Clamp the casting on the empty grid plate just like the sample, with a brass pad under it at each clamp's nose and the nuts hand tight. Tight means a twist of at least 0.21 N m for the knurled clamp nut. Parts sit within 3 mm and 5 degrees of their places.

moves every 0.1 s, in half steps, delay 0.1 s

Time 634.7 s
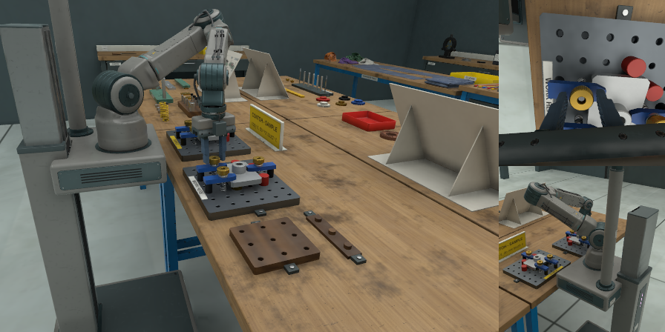C523 R479595484500600500585500553039e468510568

R498404501500446500540e449440499
R499404498500420500540e440432493
R501412497500402500535
R500424500500396500500
R498452501500404500500
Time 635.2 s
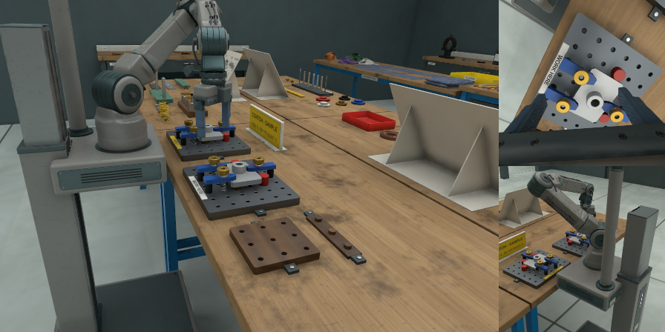C523 R479572484501600500544500590110e454494567

R500480500500420500500
R502496499500446500500
R502498499500472500500
R500500500500490500500
hold
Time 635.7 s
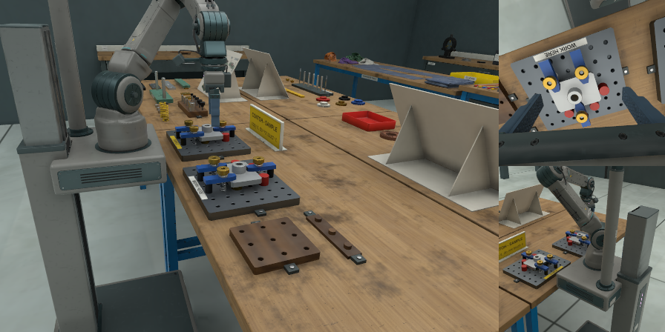C523 R479565484500600500484500599110e443482561

hold
hold
hold
hold
hold
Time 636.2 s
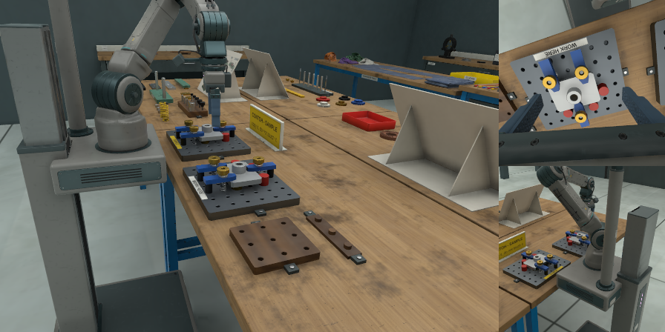C523 R479566484500600500483500599110e443482561

hold
hold
hold
hold
hold
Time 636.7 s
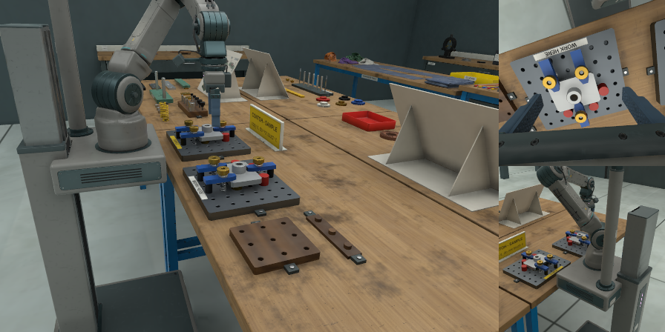C523 R479566484500600500483500599110e443482561

done
